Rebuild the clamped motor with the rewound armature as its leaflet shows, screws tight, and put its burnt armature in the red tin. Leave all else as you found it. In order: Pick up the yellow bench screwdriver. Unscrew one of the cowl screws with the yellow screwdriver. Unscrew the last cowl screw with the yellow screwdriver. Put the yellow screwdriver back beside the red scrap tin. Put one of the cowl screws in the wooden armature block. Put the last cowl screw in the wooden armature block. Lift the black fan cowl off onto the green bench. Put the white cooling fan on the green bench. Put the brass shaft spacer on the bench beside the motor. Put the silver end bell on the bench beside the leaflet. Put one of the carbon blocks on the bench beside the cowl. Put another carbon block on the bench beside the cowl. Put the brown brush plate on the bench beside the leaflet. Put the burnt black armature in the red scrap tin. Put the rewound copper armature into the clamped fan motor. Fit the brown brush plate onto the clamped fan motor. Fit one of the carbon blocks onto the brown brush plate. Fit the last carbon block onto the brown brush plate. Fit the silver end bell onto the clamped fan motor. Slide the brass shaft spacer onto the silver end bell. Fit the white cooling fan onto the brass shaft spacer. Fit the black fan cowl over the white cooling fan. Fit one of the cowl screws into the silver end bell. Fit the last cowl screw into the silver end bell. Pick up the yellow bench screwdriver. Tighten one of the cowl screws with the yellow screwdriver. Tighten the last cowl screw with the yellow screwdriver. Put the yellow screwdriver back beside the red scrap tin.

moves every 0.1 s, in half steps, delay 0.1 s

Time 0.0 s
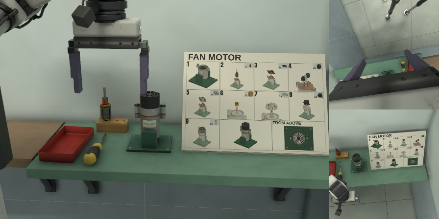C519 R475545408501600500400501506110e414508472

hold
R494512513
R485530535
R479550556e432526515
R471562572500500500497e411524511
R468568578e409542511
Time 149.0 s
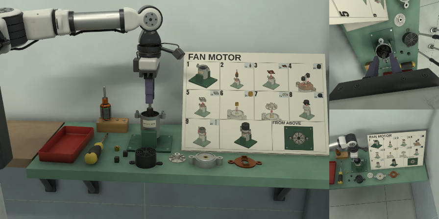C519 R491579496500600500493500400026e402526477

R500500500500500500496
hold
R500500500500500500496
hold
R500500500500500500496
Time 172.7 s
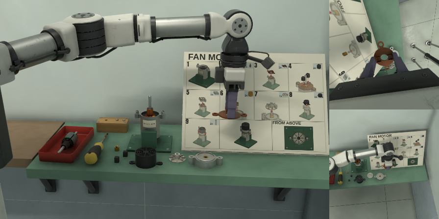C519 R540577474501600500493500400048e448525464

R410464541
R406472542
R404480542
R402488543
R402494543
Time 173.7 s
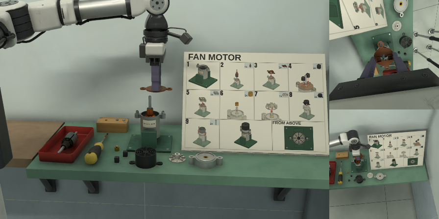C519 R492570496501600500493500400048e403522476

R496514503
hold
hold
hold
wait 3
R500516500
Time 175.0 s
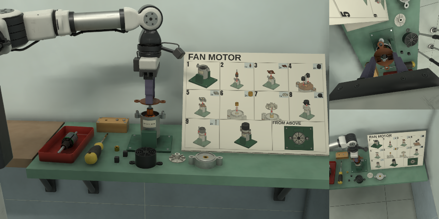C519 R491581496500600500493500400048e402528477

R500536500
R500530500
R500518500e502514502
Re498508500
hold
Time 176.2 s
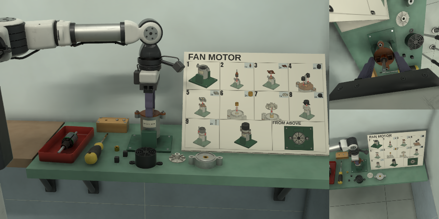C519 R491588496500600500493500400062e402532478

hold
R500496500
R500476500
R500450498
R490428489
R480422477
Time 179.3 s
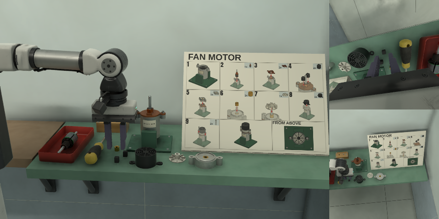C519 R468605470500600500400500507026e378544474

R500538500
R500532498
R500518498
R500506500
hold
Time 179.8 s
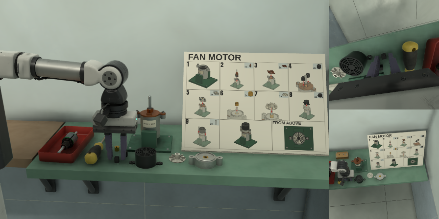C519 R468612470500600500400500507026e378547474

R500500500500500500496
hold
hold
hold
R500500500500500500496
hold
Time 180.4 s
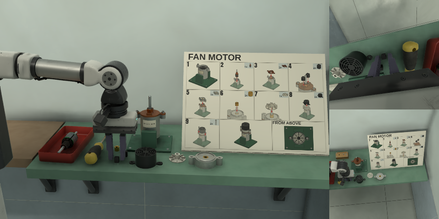C519 R468612470500600500400500507018e378547474

R500500500500500500496
hold
R500500500500500500497
hold
R500500500500500500497
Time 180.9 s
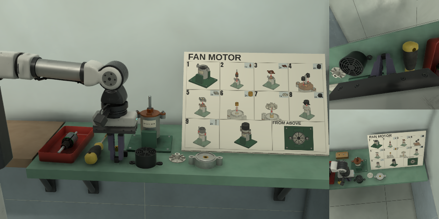C519 R468612470500600500400500507011e378547474

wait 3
R500472500
R500442502e500474502
R500416502e500462502
R502402502e501454504
R505392505
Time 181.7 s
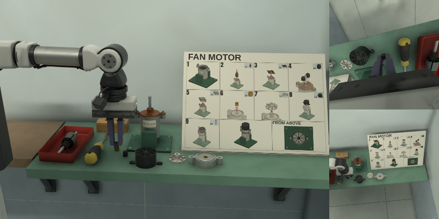C519 R469595470500600500400500507011e378539475

R506392509
R508392513
R513394518
R519398527e526432496
R526402536e533422492
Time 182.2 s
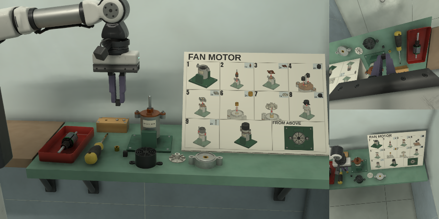C519 R471567474500600500400500507011e382523474

R537414551e544436495
R545434566502498500500
R553468578
R558500584
R553540574
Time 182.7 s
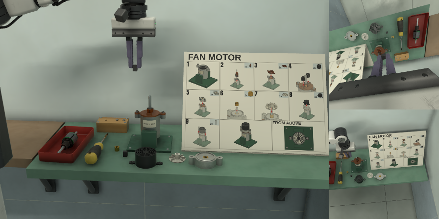C519 R484553492500600500400500506011e397514474

R542574560
R525596539
R514602522
R506590509
R502570502
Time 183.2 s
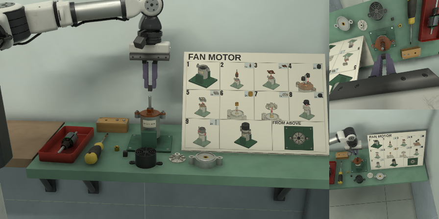C519 R491575501500600500400500506011e404525477

R500546498
R498528500
R500514500
hold
hold
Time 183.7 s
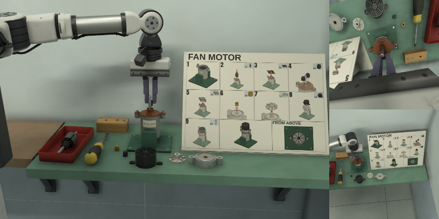C519 R491582501500600500400500506011e403528477

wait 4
R498504500500502500500
R498510500
R500512500
R500510498
R500510498
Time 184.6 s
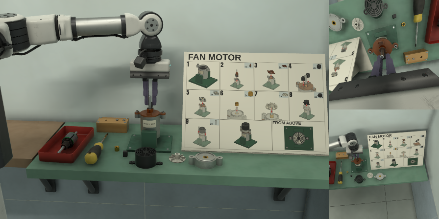C519 R491584501500600500400500507011e403529477

R500512500
R500512502
R500508500
R500504500
hold
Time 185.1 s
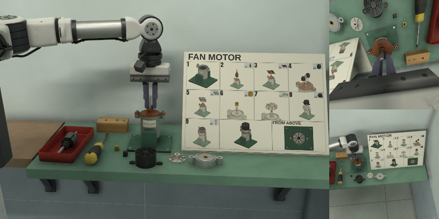C519 R491586501500600500400500507011e403530478

hold
R500504500500500500513
hold
hold
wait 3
R500484500
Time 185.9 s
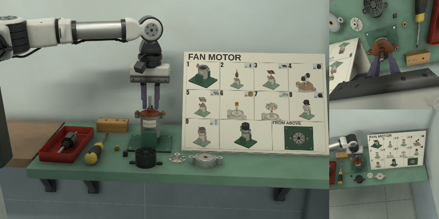C519 R491587501500600500400500507024e403531478

R500458500
R498430498
R495410493
R484416478
R470442456
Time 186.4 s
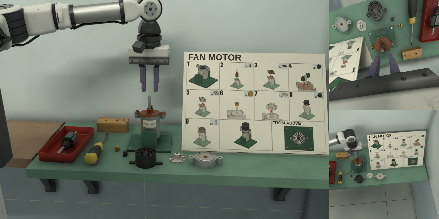C519 R489569499501600500400501507024e402521476

R455472436
R447492424
R447518426
R457554438
R468584455
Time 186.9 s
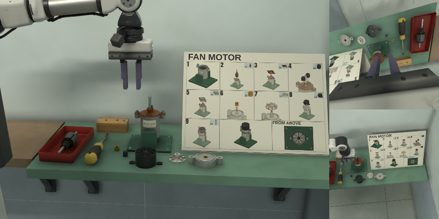C519 R477570481501600501400501507024e386521475

R481602469
R487608482e487558504
R492610489498500500500e497564505
R495598495
R499578496
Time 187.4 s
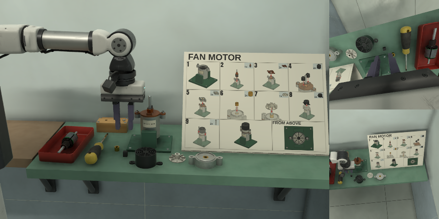C519 R473598476500600500400500507024e383535476

R500548498
R500520500
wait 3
R500500500
hold
hold
R500518500
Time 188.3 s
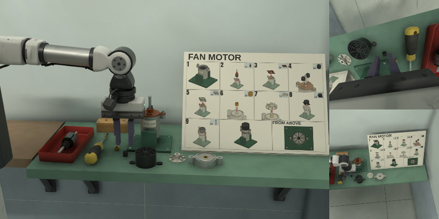C519 R473604476500600500400500507024e383538476

R500534500
R500538502
R500532500
R500518500
hold
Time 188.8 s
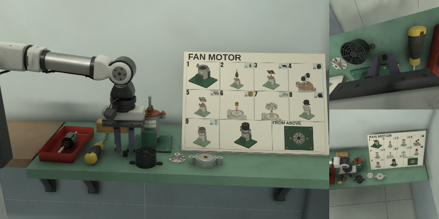C519 R473611476500600500400500507024e383542476

hold
R500500500500500500496
hold
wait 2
R500500500500500500496
hold
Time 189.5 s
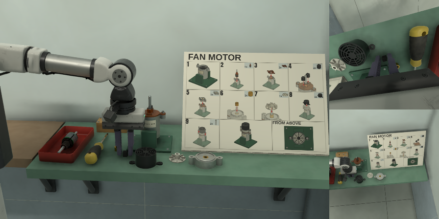C519 R473612476500600500400500507016e383542476

R500500500500500500496
hold
R500500498500500500497
hold
R500500500500500500497
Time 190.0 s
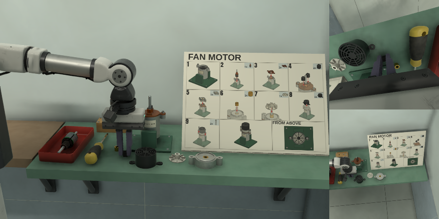C519 R473612476500600500400500507011e383542476

hold
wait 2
R500474500
R500446502
R505420505
R510406509
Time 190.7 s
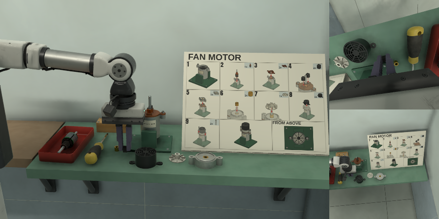C519 R473607476500600500400500507011e383539476

R517402515
R526408522
R540422536
R553442548
R559472553
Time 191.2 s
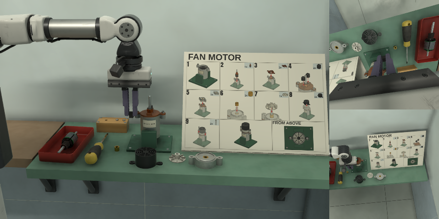C519 R481581483500600500400500507011e392526476

R555500548
R533518531
R512524512
hold
hold
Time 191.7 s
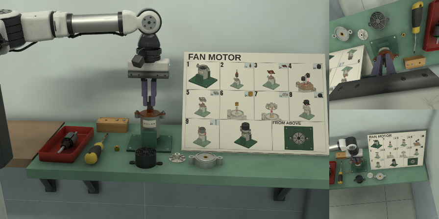C519 R490582491500600499400500507011e401527477

R500502500
hold
hold
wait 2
R500504500
R500510502
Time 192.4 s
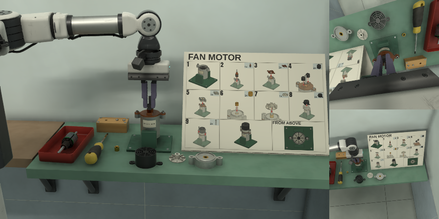C519 R490582491500600500400500507011e400528477

R500512502
R500510502
R500510500
R500512500
R500510498
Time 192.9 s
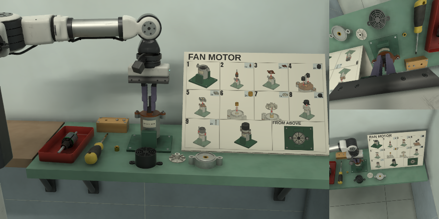C519 R490585491500600500400500507011e401529477

R500508498
R500504500
hold
hold
R500504500500500502513
hold
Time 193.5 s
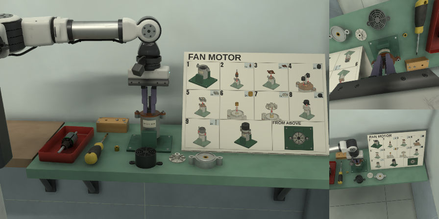C519 R490586491500600500400500507011e401529477

R500504500500500500500
hold
hold
hold
R500486500
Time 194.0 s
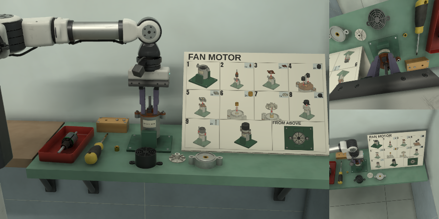C519 R490587491500600500400500507024e401530477

R500464500500498500500
R513454492500486500517
R535464478500464500500
R561480462500444500540
R581492448500428500540
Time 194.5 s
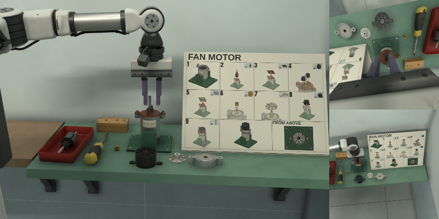C519 R495579488500600500401500488024e407525477

R590504443500422500540e586500490
R592516440500420500537
R586530443500418500500
R580544446502418500500
R569564454502418500500
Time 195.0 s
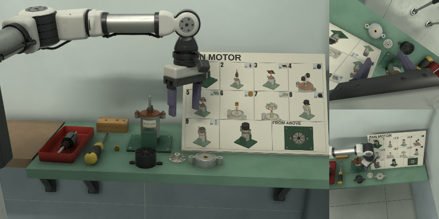C519 R518582473500600500434499425075e430526472

R553582465500420500500
R535584478500430498500
R516568489502446498500
R504544497502466500500
R500518500500486500500
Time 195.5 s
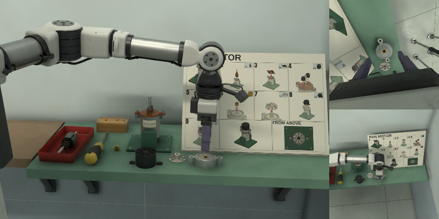C519 R529602466500600500490500400075e439534470

hold
hold
hold
hold
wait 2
R500514500
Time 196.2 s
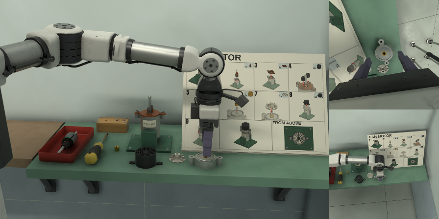C519 R529603466500600500493500400075e439534470

R500528500
R500536500
R502536500
R500532498
R500524500
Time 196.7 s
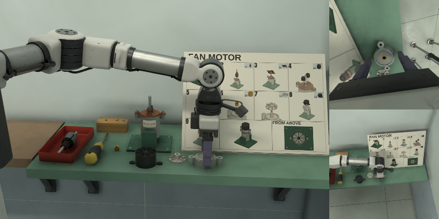C519 R529611465500600500493500400075e440539469

R500512502
hold
hold
R500500500500500500496
hold
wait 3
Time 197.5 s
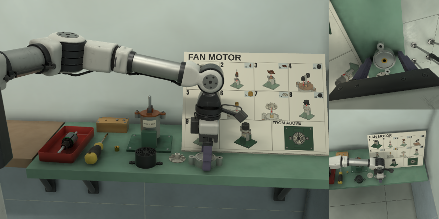C519 R529613466500600500493500400071e440539469

R500500500500500500496
hold
R500500500500500500496
hold
R500500500500500500496
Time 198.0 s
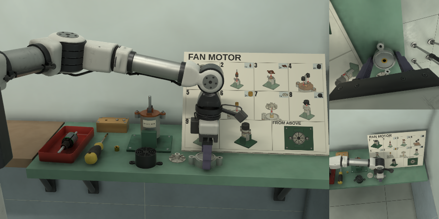C519 R529613466500600500493500400063e440539469

hold
R500500500500500500496
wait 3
R500500500500500500496
hold
hold
R498470500
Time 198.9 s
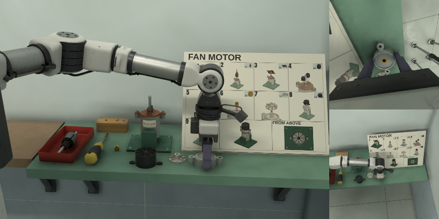C519 R529613466500600500493500400057e440539469

R498438500
R495410505
R487398510500500500500
R479394518
R468398526
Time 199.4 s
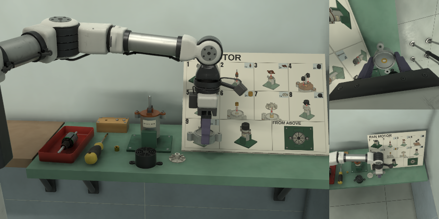C519 R526590468500600500493500400057e436527471

R455408534
R442420544
R432436554
R425450561
R417468564
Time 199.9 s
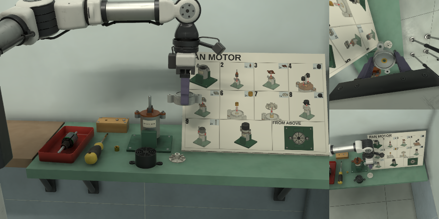C519 R510570480500600500493500400057e420517473

R416484567
R419500564
R428510556
R453518536
R480522515
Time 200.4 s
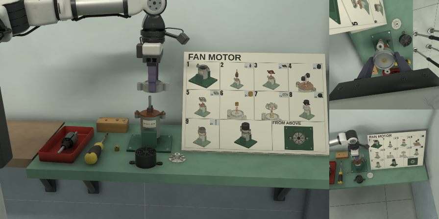C519 R491570496500600500493500400057e403518475

R496514503
hold
R500500500
hold
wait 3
R500516500
